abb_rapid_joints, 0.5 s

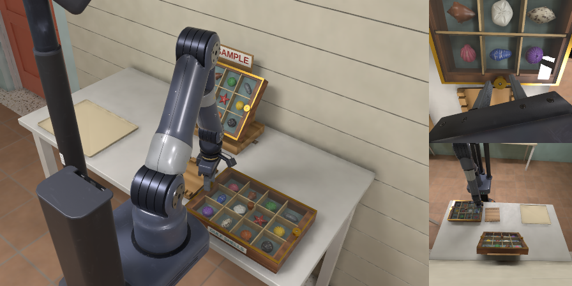R joints -14 44 113 0 23 85, 384 79 868, 0 0 -100, -95 -32 0, 40. Torso joints 575. Base. Camera -449 -535 1840, 64 46 -61, 60 -80 3
MoveAbsJ [-13.7,43.8,113.4,-0.2,22.8,85.2], vmax, fine, tool0;
g_MoveTo 39.6;
Set_torso [574.5];
Set_base [0.0,0.0,0.0];

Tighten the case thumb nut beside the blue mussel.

MoveAbsJ [-13.7,28.3,113.0,-0.1,38.6,85.2], vmax, fine, tool0;
Set_base [0.0,-0.1,0.0];
